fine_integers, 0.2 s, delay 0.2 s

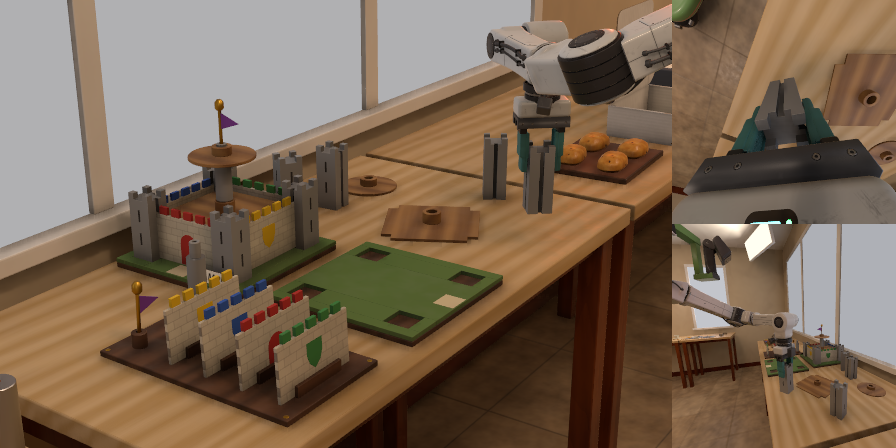R 770 136 138, 0 0 -100, 52 86 0, 50. Base. Camera -655 1533 771, 78 -52 -35, -56 -83 -2
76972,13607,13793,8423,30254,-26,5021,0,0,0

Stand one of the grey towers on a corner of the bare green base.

72440,24401,15091,12467,28846,28,4100,-2,-2,3
